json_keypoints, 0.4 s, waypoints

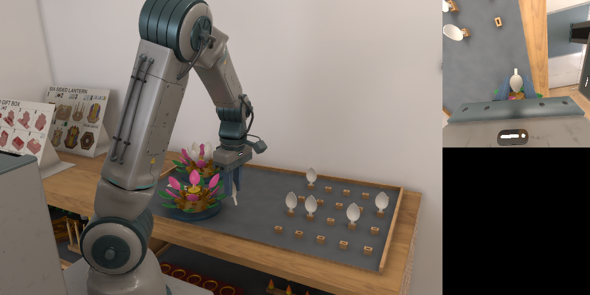R 443 -21 120, 2 7 -100, -99 13 -1, 27. Base. Camera -364 -496 568, 80 50 -33, 51 -86 -5
{"arm": {"points": [440.9, -29.9, 240.0, 466.0, -24.3, 120.5, 419.8, -18.1, 120.2]}, "base": [0.0, 0.0, 0.000]}

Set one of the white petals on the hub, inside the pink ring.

{"arm": {"points": [432.9, 46.7, 251.6, 449.2, 61.7, 131.7, 415.3, 34.6, 131.6]}}
